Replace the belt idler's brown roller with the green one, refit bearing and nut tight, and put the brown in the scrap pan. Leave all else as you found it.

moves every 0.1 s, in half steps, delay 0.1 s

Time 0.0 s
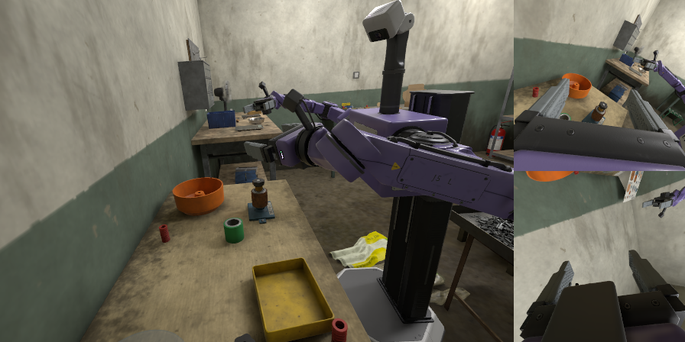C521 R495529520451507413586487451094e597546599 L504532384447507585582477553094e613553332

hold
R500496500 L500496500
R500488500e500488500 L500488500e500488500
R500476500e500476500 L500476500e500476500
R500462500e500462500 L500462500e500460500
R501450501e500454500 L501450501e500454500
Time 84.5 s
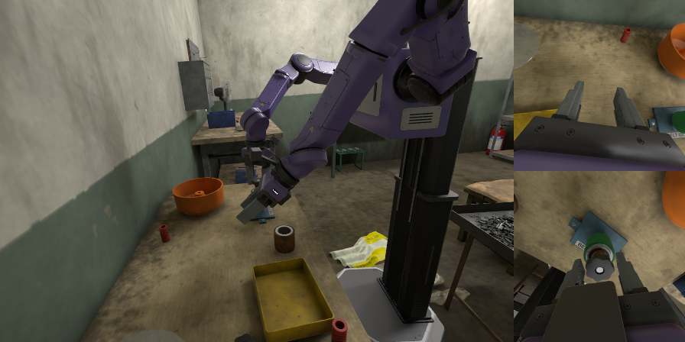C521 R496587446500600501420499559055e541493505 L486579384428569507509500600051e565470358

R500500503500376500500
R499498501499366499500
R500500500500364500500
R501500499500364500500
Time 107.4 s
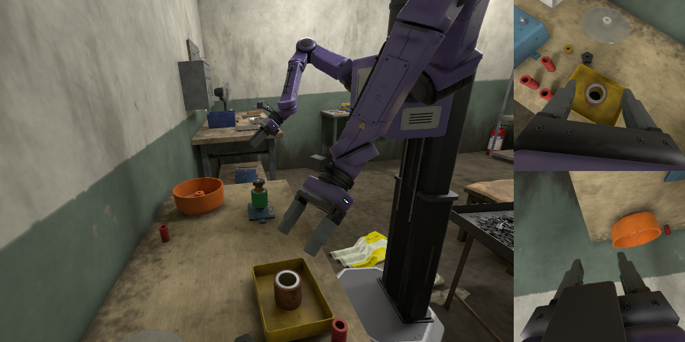C521 R491565508427567488516500401058e561471569 L514578351439571464450500587074e578462355

hold
hold
hold
hold
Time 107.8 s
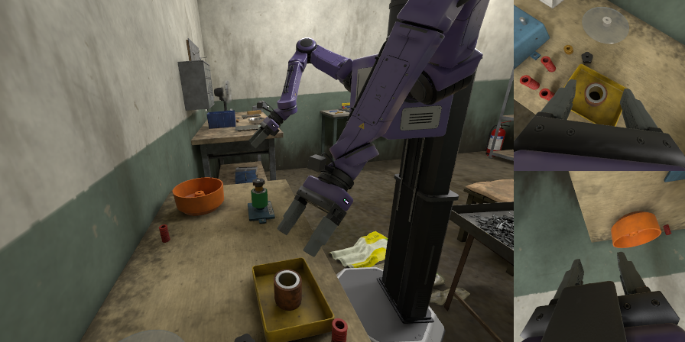C521 R491565508427567488516500401058e561471569 L514578351439571464450500587074e578462355

done
